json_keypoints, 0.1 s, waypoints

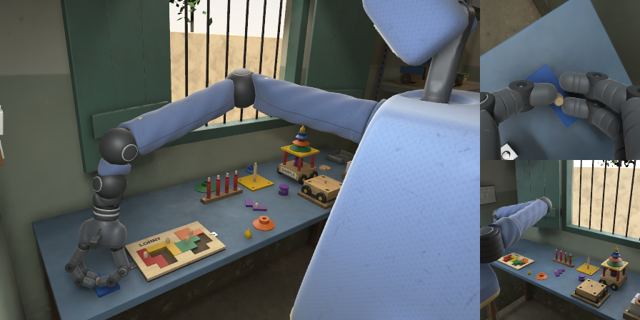R 584 407 17, -9 27 -96, 67 73 14, 3, tips 0 -14 158, 15 9 159, -15 13 160. Camera -105 616 619, 65 -66 -36, -70 -72 5
{"arm": {"points": [594.2, 374.6, 131.8, 576.0, 398.3, 15.0, 591.3, 414.9, 18.3], "thumb": [0.0, -14.5, 158.3], "index": [15.2, 8.7, 159.0], "middle": [-15.2, 13.0, 159.9]}}

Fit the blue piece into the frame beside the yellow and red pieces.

{"arm": {"points": [593.2, 375.0, 136.2, 576.4, 400.2, 19.7, 589.7, 414.8, 22.6], "thumb": [0.0, -12.0, 156.9], "index": [15.2, 7.7, 158.6], "middle": [-15.2, 9.0, 159.1]}}
